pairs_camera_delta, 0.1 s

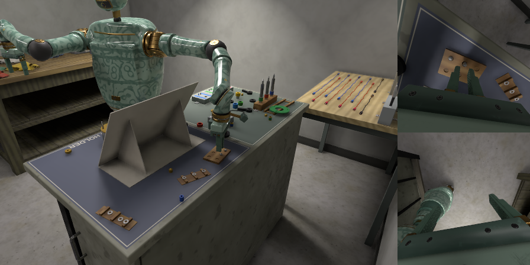R -953 -322 1380, 0 89 47, -91 -19 36, 110. L 84 57 1035, 1 88 47, -35 44 -82, 18. Base. Camera 578, 0 -89 -46

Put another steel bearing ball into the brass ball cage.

R: position x=+0 y=+0 z=+0 | L: position x=+0 y=+0 z=+0 rotation rx=+0.0 ry=-0.1 rz=+0.0 | base forward=+0 left=+0 turn_left=+0.0
